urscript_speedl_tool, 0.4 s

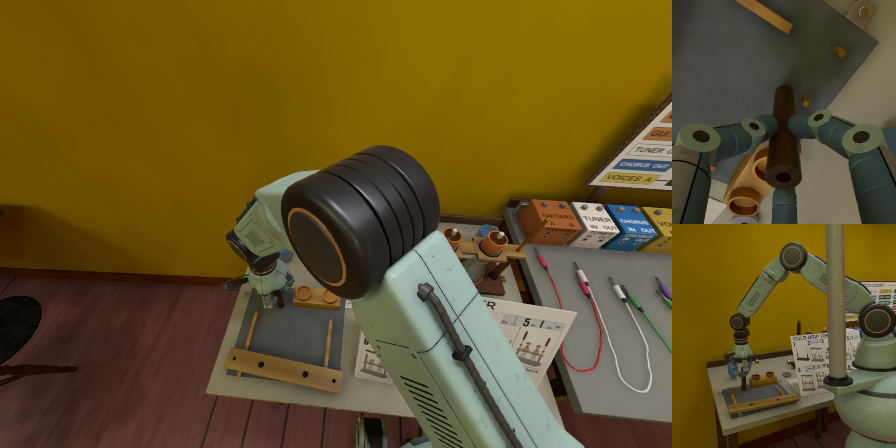R -159 685 303, 0 100 0, 9 0 100, 14, tips 0 -14 145, 12 5 145, -15 10 146. Base. Head 6 52. Camera 1516, 0 79 61, 100 0 0

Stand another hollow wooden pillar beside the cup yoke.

speedl(in_tool([-0.003, 0.000, -0.059, 0.00, 0.00, 0.00]), a=5)
rq_move(255)
set_thumb([0.000, 0.000, 0.000])
set_index([0.000, 0.000, 0.000])
set_middle([0.000, 0.000, 0.000])
set_base([0.000, 0.000, 0.000])
set_head([0.00, 0.00])
